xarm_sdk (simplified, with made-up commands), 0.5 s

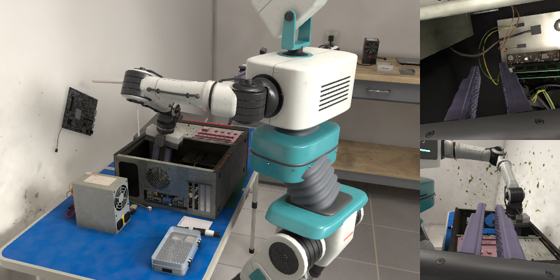R 446 -224 353, -23 97 0, 97 23 0, 16. L 516 146 55, 16 7 -99, -90 -40 -17, 32. Base. Camera -555 1032 739, 63 -68 -38, -73 -68 1
right.set_servo_cartesian([445.6, -224.0, 353.3, -60.0, -89.9, -16.9])
right.set_gripper_position(107)
left.set_servo_cartesian([516.4, 145.6, 55.1, -170.1, 0.0, -66.2])
left.set_gripper_position(210)
base.move(0.0, 0.0, 0.0)

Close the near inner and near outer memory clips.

right.set_servo_cartesian([445.6, -224.4, 353.2, -55.9, -89.9, -21.0])
left.set_servo_cartesian([516.8, 145.8, 85.5, -170.4, 0.0, -66.3])
left.set_gripper_position(214)
base.move(-0.1, 0.0, 0.0)
